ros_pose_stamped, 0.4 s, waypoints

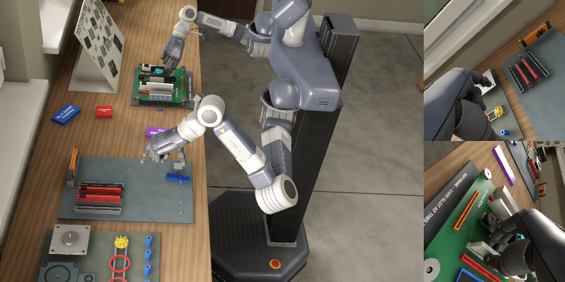R 420 -352 64, 37 -1 -93, 4 100 1, 5, tips 15 36 125, 24 56 126, 7 57 125, -10 43 56, -22 41 51. L 431 396 251, 1 1 -100, -100 0 -1, 72, tips 15 13 123, 15 -106 123, 6 -43 74, -10 -40 66, -21 -39 59. Base. Camera 455 1471 1293, -11 -74 -66, -99 4 11
right_pose: {position: {x: 0.4198, y: -0.3518, z: 0.0638}, orientation: {x: 0.022, y: 0.982, z: 0.000, w: 0.188}}
right_gripper: {position: 0.0052}
right_thumb: {thumb_x: 0.0152, thumb_y: 0.0363, thumb_z: 0.1253}
right_index: {index_x: 0.0238, index_y: 0.0560, index_z: 0.1257}
right_middle: {middle_x: 0.0067, middle_y: 0.0568, middle_z: 0.1253}
right_ring: {ring_x: -0.0100, ring_y: 0.0431, ring_z: 0.0559}
right_little: {little_x: -0.0217, little_y: 0.0414, little_z: 0.0512}
left_pose: {position: {x: 0.4309, y: 0.3958, z: 0.2511}, orientation: {x: -0.708, y: 0.706, z: 0.000, w: 0.004}}
left_gripper: {position: 0.0721}
left_thumb: {thumb_x: 0.0151, thumb_y: 0.0126, thumb_z: 0.1228}
left_index: {index_x: 0.0155, index_y: -0.1056, index_z: 0.1234}
left_middle: {middle_x: 0.0062, middle_y: -0.0434, middle_z: 0.0740}
left_ring: {ring_x: -0.0097, ring_y: -0.0403, ring_z: 0.0656}
left_little: {little_x: -0.0214, little_y: -0.0388, little_z: 0.0593}
base: {forward: 0.0000, left: 0.0000, turn_left: 0.000}

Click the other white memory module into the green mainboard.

right_pose: {position: {x: 0.4202, y: -0.3520, z: 0.0630}, orientation: {x: 0.022, y: 0.982, z: 0.000, w: 0.188}}
right_gripper: {position: 0.0144}
right_thumb: {thumb_x: 0.0151, thumb_y: 0.0318, thumb_z: 0.1243}
right_index: {index_x: 0.0238, index_y: 0.0600, index_z: 0.1257}
right_middle: {middle_x: 0.0067, middle_y: 0.0608, middle_z: 0.1253}
right_ring: {ring_x: -0.0100, ring_y: 0.0411, ring_z: 0.0619}
right_little: {little_x: -0.0217, little_y: 0.0404, little_z: 0.0542}
left_pose: {position: {x: 0.4311, y: 0.3956, z: 0.2511}, orientation: {x: -0.708, y: 0.706, z: 0.000, w: 0.004}}
left_gripper: {position: 0.0722}
left_thumb: {thumb_x: 0.0155, thumb_y: 0.0124, thumb_z: 0.1230}
left_index: {index_x: 0.0154, index_y: -0.1061, index_z: 0.1235}
left_middle: {middle_x: 0.0063, middle_y: -0.0434, middle_z: 0.0741}
left_ring: {ring_x: -0.0097, ring_y: -0.0403, ring_z: 0.0657}
left_little: {little_x: -0.0209, little_y: -0.0389, little_z: 0.0585}
base: {forward: 0.0000, left: 0.0001, turn_left: 0.000}
